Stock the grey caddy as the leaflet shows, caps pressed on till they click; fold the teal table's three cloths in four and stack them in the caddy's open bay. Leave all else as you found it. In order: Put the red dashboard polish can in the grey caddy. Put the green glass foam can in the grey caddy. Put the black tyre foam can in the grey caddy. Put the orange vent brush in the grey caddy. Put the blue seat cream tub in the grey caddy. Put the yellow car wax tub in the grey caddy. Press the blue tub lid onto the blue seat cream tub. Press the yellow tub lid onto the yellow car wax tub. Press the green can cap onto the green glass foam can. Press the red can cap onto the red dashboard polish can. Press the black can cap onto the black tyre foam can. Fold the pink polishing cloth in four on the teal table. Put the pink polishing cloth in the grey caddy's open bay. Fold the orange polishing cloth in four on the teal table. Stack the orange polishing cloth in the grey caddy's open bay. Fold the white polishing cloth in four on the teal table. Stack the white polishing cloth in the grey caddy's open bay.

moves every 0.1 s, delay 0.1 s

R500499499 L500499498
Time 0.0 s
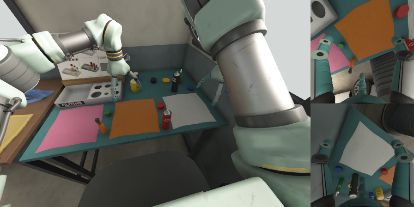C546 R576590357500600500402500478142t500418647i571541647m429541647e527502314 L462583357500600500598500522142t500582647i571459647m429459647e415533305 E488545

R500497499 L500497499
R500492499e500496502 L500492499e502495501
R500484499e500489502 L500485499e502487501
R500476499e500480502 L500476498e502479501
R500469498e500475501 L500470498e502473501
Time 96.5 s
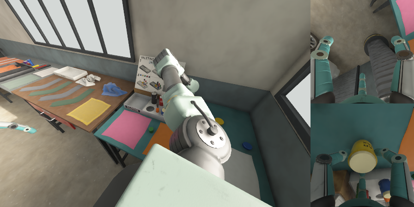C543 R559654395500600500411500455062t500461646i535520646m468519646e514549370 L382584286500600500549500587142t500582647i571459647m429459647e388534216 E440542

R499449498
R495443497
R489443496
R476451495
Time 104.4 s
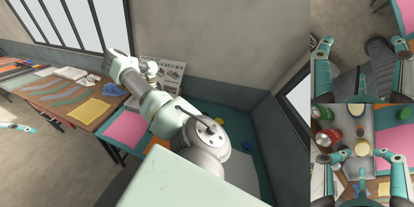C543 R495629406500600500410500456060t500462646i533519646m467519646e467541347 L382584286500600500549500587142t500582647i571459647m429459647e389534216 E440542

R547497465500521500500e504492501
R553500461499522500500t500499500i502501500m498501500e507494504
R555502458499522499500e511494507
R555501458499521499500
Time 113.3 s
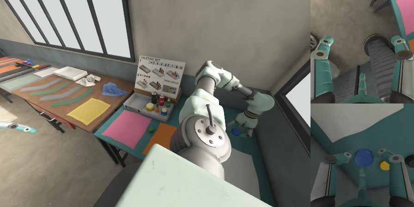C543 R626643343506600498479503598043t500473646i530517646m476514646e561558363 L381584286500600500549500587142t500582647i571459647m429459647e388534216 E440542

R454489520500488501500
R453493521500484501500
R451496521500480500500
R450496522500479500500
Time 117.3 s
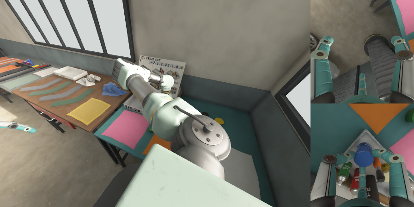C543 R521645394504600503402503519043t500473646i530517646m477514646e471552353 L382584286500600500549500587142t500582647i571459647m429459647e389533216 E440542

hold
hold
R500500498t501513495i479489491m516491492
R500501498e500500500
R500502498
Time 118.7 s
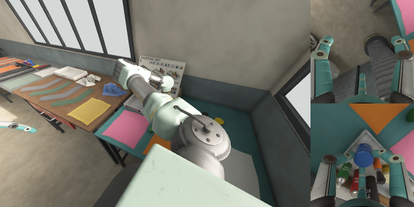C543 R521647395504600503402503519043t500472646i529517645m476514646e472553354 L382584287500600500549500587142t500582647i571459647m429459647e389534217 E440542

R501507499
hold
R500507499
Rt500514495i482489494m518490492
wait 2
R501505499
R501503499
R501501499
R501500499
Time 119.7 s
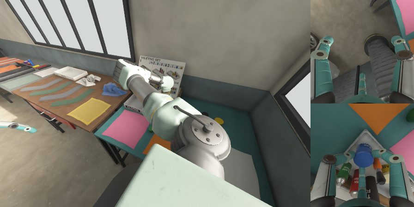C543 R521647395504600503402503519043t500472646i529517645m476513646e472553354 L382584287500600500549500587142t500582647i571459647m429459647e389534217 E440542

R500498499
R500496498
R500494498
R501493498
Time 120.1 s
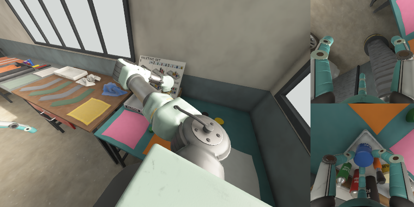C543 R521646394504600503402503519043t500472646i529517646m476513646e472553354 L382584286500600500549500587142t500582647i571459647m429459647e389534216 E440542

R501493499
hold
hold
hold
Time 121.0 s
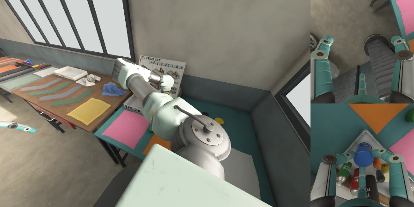C543 R521646394504600503402503519043t500472646i529517646m476514646e471552353 L382584286500600500549500587142t500582647i571459647m429459647e389533216 E440542

hold
hold
R500499499
hold
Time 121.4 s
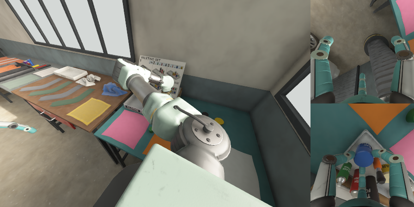C543 R521646394504600503402503519043t500472646i529517646m476514646e471553353 L382584286500600500549500587142t500582647i571459647m429459647e389533216 E440542

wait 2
Rt500507498i490495497m509494497
Rt500501500i499500500m501500500
Rt500499500i501501500m499501500
Rt500498500i502501500m498501500
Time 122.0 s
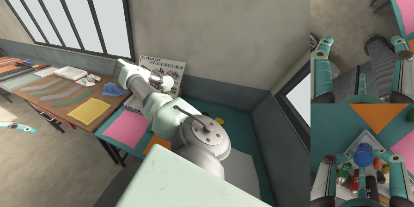C543 R521646394504600503402503519046t500471646i530518646m475514646e471553353 L382584286500600500549500587142t500582647i571459647m429459647e389534216 E440542

Rt500496500i503502500m498502500
Rt500490500i507504500m492505500
Rt500490500m491505500
R501498498i502501500m493504500
hold
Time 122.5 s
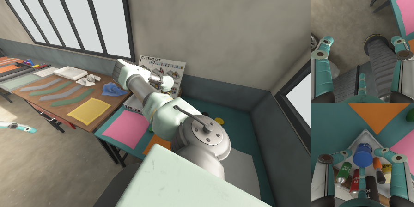C543 R521647394504600503402503519062t500462646i536521646m468518646e471553353 L382584286500600500549500587142t500582647i571459647m429459647e389533216 E440542

hold
hold
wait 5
R500487499t500491500i507504500m492505500
R502476498i508504500
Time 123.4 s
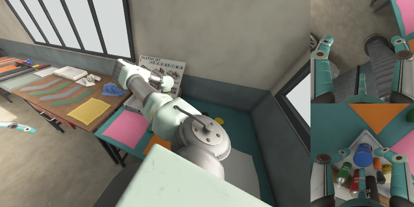C543 R521646394504600503402503519067t500459646i536521646m464520646e471553353 L382584286500600500549500587142t500582647i571459647m429459647e389533216 E440542

R512466495500498501500m493504500
R525465491499497501500t500497500
R542474488498495502500e529474515
R552486486498494502500e540481521
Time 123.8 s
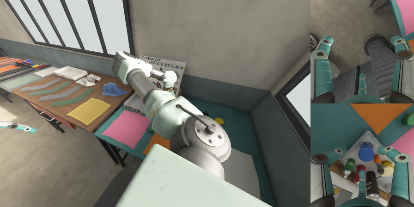C543 R525637393503600503402503517084t500450646i543525646m457525646e473546353 L382584286500600500549500587142t500582647i571459647m429459647e389533216 E440542

R560497484498494502500e547488524
R562502484498494502500e551494524
R561504486498492501500e552498522
R560505489499490501500
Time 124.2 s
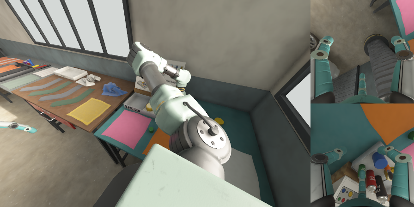C543 R543636388501600501401501511084t500450646i543525646m457525646e487540361 L382584286500600500550500587142t500582647i571459647m429459647e389534216 E440542

R560506491499488500500
R561507492500488500500
R562508493500488500500
R563508494500488500500
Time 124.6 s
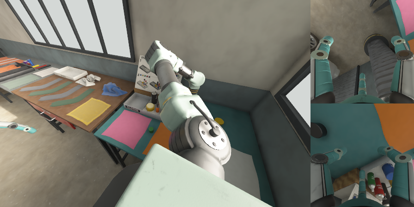C543 R560638386500600500400500499084t500450646i543525646m457525646e505540367 L382584286500600500549500587142t500582647i571459647m429459647e389534216 E440542

R563509494500487500500
R563508494500487499500
R563508493501488499500
R562508493501488500500
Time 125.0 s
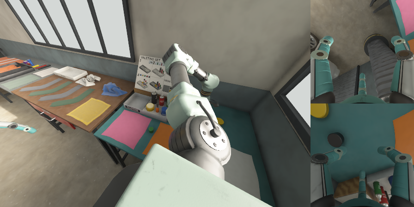C543 R583641384500600499401500483084t500450646i543525646m457525646e524544370 L382584286500600500549500587142t500582647i571459647m429459647e388534216 E440542

R563508493501488500500
R563508494500488500500
R563509494500488499500
R562508494500488499500
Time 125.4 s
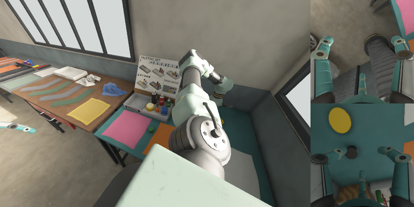C543 R603645383500600499405500470084t500450646i543525646m457525646e543549369 L382584286500600500549500587142t500582647i571459647m429459647e388534216 E440542

R559508493501487500500
R554509494501488500500
R543516495501491500500
R530524496
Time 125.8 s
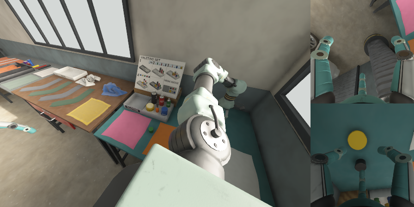C543 R622648381500600499410500457084t500450646i543525646m457525646e561556364 L382584286500600500549500587142t500582647i571459647m429459647e388534216 E440542

R517526497
R507522498
R502513499
R500506499
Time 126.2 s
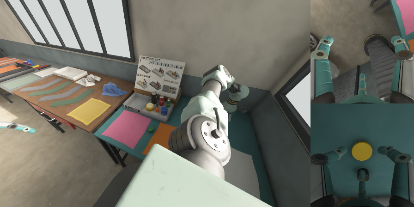C543 R628656381500600500411500455084t500450646i543525646m457525646e571562358 L381584286500600500549500587142t500582647i571459647m429459647e388534216 E440542

hold
hold
hold
R500501499t500501500i499500500m501500500
R500504499t500504500i495497500m505497500
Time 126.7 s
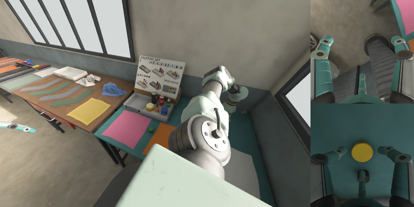C543 R628657381500600500411500455084t500450646i543525646m457525646e572563358 L381584286500600500549500587142t500582647i571459647m429459647e388534216 E440542

R500509499t500502500i498499500m502499500
R500512499t500504500i495497500m505497500
R500514499t500499500i501501500m499500500
R500515499t500499500
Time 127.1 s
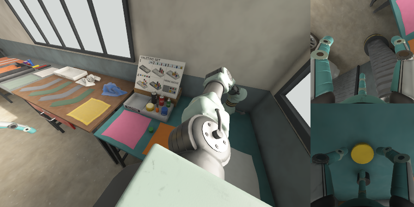C543 R628661381500600500411500455076t500453646i540523646m460523646e574564357 L381584286500600500549500587142t500582647i571459647m429459647e388534216 E440542

R501514498t500499500m498501500
R500512499
R500508498
R500505499
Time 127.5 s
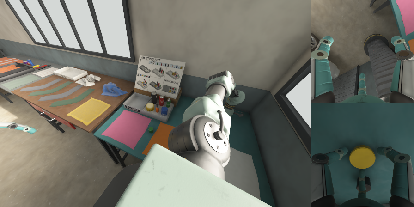C543 R628666381500600500411500455079t500452646i541524646m459524646e576566355 L381584286500600500549500587142t500582647i571459647m429459647e388534216 E440542

hold
hold
R500499498
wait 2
Rt500505500i496497500m504498500
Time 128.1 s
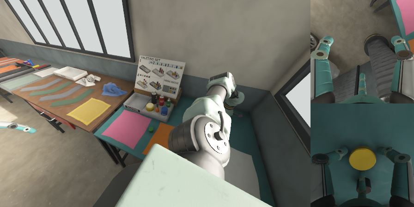C543 R628667381500600500411500455080t500452646i541524646m459524646e578567354 L381584286500600500549500587142t500582647i571459647m429459647e388534216 E440542

hold
Rt500505500i496498500m504498500
Rt500505500i496498500m504498500
Rt500505500i496498500m504498500
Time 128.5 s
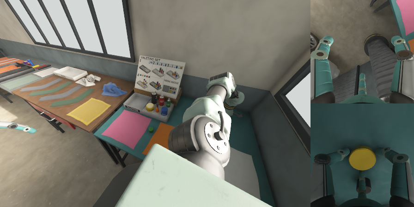C543 R628667381500600500411500455071t500457647i538522646m461522646e578567354 L381584286500600500549500587142t500582647i571459647m429459647e388534216 E440542

Rt500505500i496498500m504498500
Rt500505500i496498500m504498500
Rt500501500i499500500m501499500
Rt500506499i492495499m509495499
Rt500512497i485491496m516491496
Rt500516495i480488494m521488494
hold
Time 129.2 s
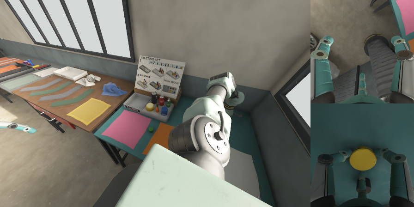C543 R628667381500600500411500455063t500463647i534520646m464521646e578567354 L381584286500600500549500587142t500582647i571459647m429459647e388534216 E440542

hold
hold
Rt500514496
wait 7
R500488499
R499476499
R495460499
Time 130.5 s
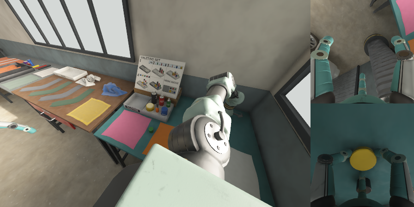C543 R628667381500600500411500455062t500464646i534520646m464521646e577567354 L381584286500600500549500587142t500582647i571459647m429459647e388534216 E440542

R487451499
R471455500
R456465501
R445475502
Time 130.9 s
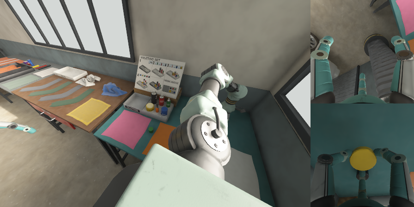C543 R624654381500600500411500455062t500464646i534520646m465521646e567560361 L381584286500600500549500587142t500582647i571459647m429459647e388534216 E440542

R440481502i480490494m520489494
R439483502
R439483502
R439483502
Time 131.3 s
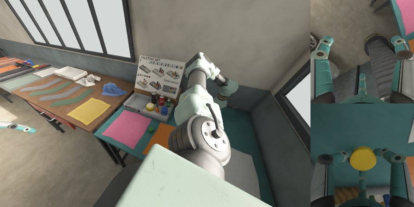C543 R606647383501600500411501455062t500464646i534520646m464521646e549550367 L382584286500600500549500587142t500582647i571459647m429459647e388534216 E440542

R439483502
R439483502
R438483502
R438484503
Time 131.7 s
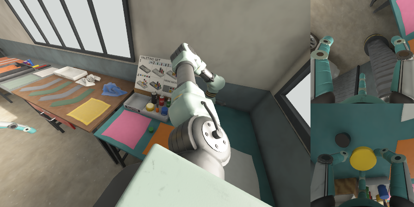C543 R586642384501600500411501455062t500464646i534520646m464521646e531542369 L382584286500600500549500587142t500582647i571459647m429459647e388534216 E440542

R439484502
R440484502
R439483502
R439483503
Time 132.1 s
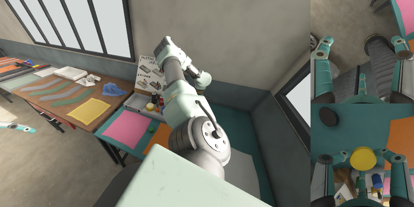C543 R566637385501600500411501455062t500464646i534520646m464521646e513536367 L382584286500600500549500587142t500582647i571459647m429459647e388534216 E440542

R439483503
R439485504e448492480
R440487507e449494478
R440490512e453500479
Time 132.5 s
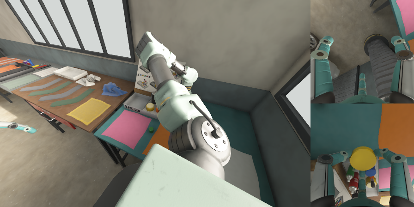C543 R547632386501600500411501455062t500464646i534520646m464521646e495532362 L382584286500600500549500587142t500582647i571459647m429459647e389534216 E440542

R441494518e456507480
R442497522e461512482
R442498523e464515483
R442498524e468516484
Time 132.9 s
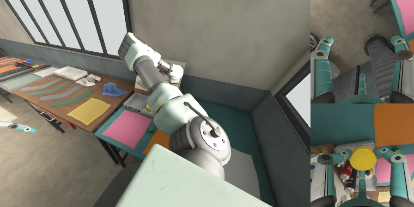C543 R527630392501600500411501455062t500464646i534520646m464521646e481533355 L382584286500600500549500587142t500582647i571459647m429459647e389534216 E440542

R443498524e472517486
R443499524
R444500523
R447508522
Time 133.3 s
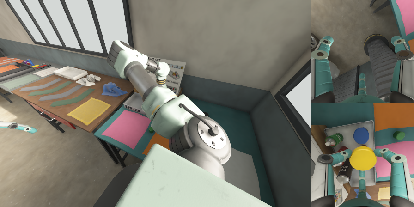C543 R509630400501600500411500455062t500464646i534520646m464521646e471538350 L382584286500600500549500587142t500582647i571459647m429459647e389534216 E440542

R454518520m521490494
R470529513
R486535507
R498533502
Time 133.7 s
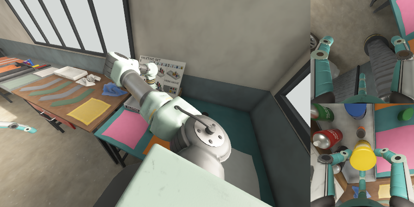C543 R494634407501600500411500455062t500464646i534520646m465521646e467547349 L382584286500600500549500587142t500582647i571459647m429459647e389534216 E440542

R502525500
R502514499
hold
hold
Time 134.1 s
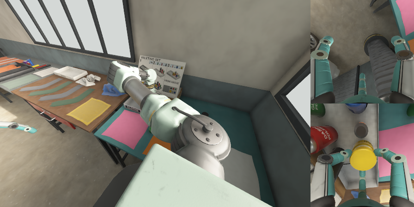C543 R492645408500600500411500455062t500464646i534520646m465521646e467554350 L382584286500600500549500587142t500582647i571459647m429459647e389534216 E440542

hold
hold
hold
R501499498t500513496i479491493
R502500497
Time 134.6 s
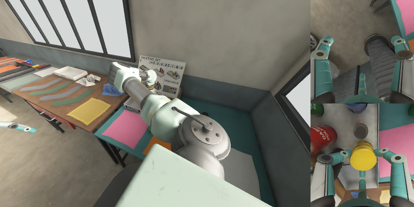C543 R492645408500600500411500455062t500464646i534520646m465521646e467555350 L382584286500600500549500587142t500582647i571459647m429459647e389534216 E440542

R502501497
R501502497
R500502498
R500502499
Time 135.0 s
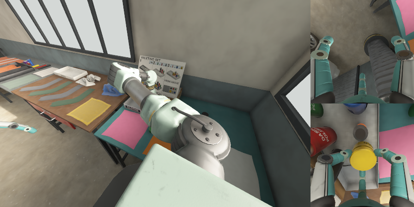C543 R492646408500600500411500455062t500464646i534520646m465521646e467555350 L382584286500600500549500587142t500582647i571459647m429459647e389534216 E440542

R500502499
R501502499
hold
R501500498
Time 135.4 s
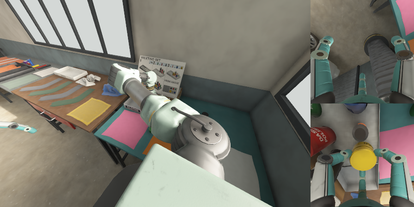C543 R492648408500600500411500455062t500464646i534520646m465521646e467556350 L382584286500600500549500587142t500582647i571459647m429459647e389534216 E440542

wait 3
R500499499
R500500499
R500502499e502504502
R501502498e502503502
R501503498
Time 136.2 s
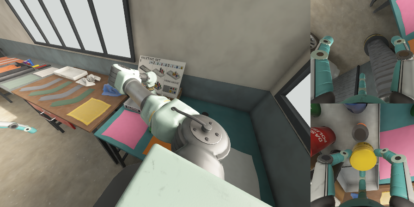C543 R492648408500600500411500455062t500464646i534520646m465521646e467557350 L382584286500600500549500587142t500582647i571459647m429459647e389534216 E440542

R501504498
R501505499
R501506499
R500507499
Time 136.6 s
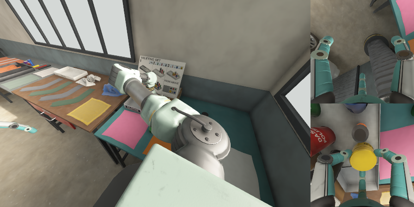C543 R492649408500600500411500455062t500464646i533520646m464521646e468557351 L382584287500600500549500587142t500582647i571459647m429459647e389534217 E440542

R500508498
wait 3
R501508499
hold
R501509498t500514496i482489495m519489495
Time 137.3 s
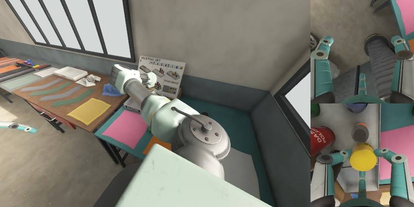C543 R492649409500600500411500455062t500464646i534520645m465521646e468557351 L382584287500600500549500587142t500582647i571459647m429459647e389534217 E440542

R501510498
hold
R501511498
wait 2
R501509499
R501507499
R501505499
R501503498
R501501498
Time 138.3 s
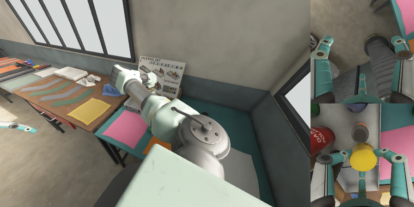C543 R492649409500600501411500455061t500464646i534519645m465520646e468558352 L382584287500600500549500587142t500582647i571459647m429459647e389534217 E440542

R501500498
R501498498
R501496498
R501494498
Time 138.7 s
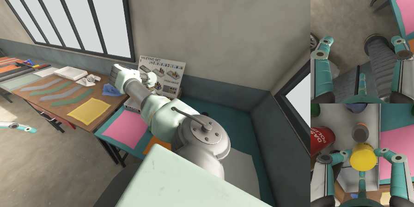C543 R492649408500600500411500455062t500464646i534519645m465520646e468557351 L382584287500600500549500587142t500582647i571459647m429459647e389534216 E440542

R500493498
hold
R500494498
hold
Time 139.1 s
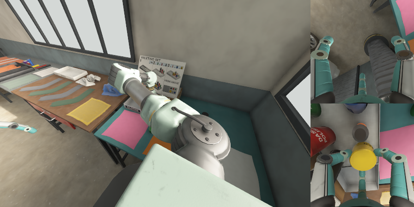C543 R492648407500600500411500455062t500464646i534519646m465520646e467556350 L382584286500600500549500587142t500582647i571459647m429459647e389534216 E440542

hold
hold
R501499499
R501500499
R501502498
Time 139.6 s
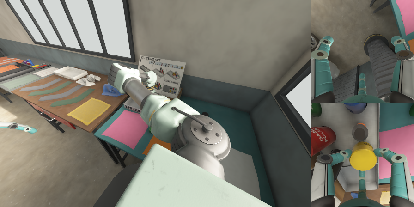C543 R492647407500600500411500455062t500464646i534519646m465520646e467556350 L382584286500600500549500587142t500582647i571459647m429459647e389534216 E440542

R501502498
hold
hold
hold
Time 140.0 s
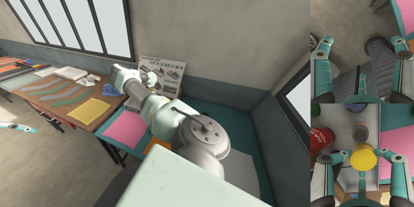C543 R492649408500600500411500455062t500464646i534519646m465520646e467557350 L382584286500600500549500587142t500582647i571459647m429459647e389534216 E440542

hold
hold
R501499498
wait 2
Rt500507499i490495498m510494498
Rt500501500i500500501m501500500
Rt500499500i501501500m499501500
Rt500498500i502501500m498501500
Rt500496500i503502500m497501500
Rt500491500i506503500m495503500
